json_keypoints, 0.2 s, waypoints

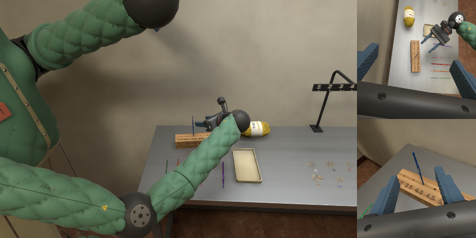R 642 426 165, -69 58 -43, 64 77 0, 55. L 462 515 560, 68 0 -74, 0 -100 0, 110. Camera 729 -457 757, -18 82 -54, 98 18 -6
{"right": {"points": [725.2, 356.7, 216.2, 618.0, 397.9, 165.1, 665.9, 455.1, 165.2]}, "left": {"points": [380.6, 514.8, 647.9, 462.0, 450.0, 559.6, 461.9, 580.0, 559.8]}}

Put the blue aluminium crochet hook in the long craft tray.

{"right": {"points": [723.5, 358.2, 205.0, 616.6, 401.8, 156.9, 661.9, 455.9, 157.0]}, "left": {"points": [380.7, 515.2, 647.7, 462.1, 450.3, 559.5, 462.0, 580.3, 559.6]}}
